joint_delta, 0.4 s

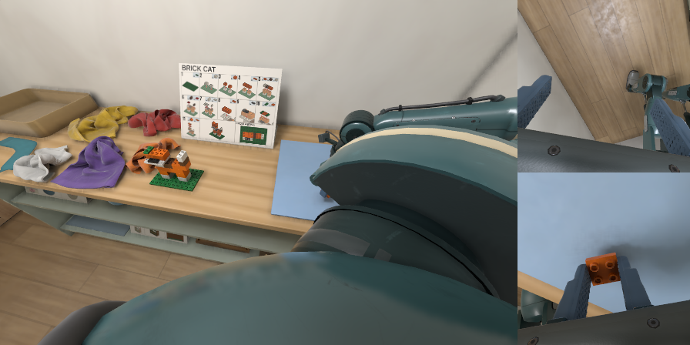R joints 68 125 -89 142 84 -70 28, 173 -428 55, 0 0 -100, -17 -98 0, 31. L joints 19 103 -6 107 106 -99 16, 336 469 225, 0 0 -100, 0 -100 0, 110. Torso joints 354. Base. Head -44 46. Camera 87 -56 463, 50 -48 -72, -69 -72 0

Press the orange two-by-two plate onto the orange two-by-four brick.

R503501522503518483501470 L500500499500500500500500 B500500500 E501500
